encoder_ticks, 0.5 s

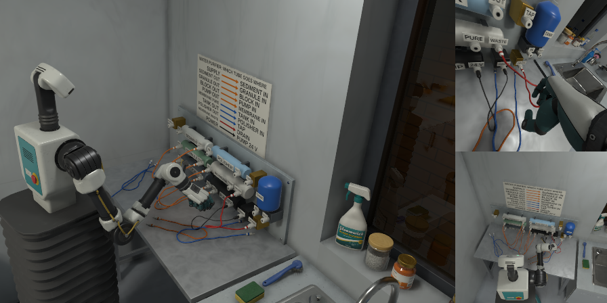R joints 12 7 117 -24 -100 55, 441 -341 976, 17 4 -98, 46 -89 4, 17, tips 17 24 106, 17 70 108, 6 43 74, -10 41 66, -21 40 59. Torso joints 397. Base. Camera -589 -1387 1970, 67 60 -44, 68 -73 5
2185,2122,3378,1771,914,2677,17,17,24,106,17,70,108,6,43,74,-10,41,66,-21,40,59,397,0,0,2048

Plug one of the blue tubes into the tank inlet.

2185,2126,3377,1775,914,2680,17,17,24,107,17,70,108,7,43,74,-10,41,66,-21,40,59,397,20,71,1863
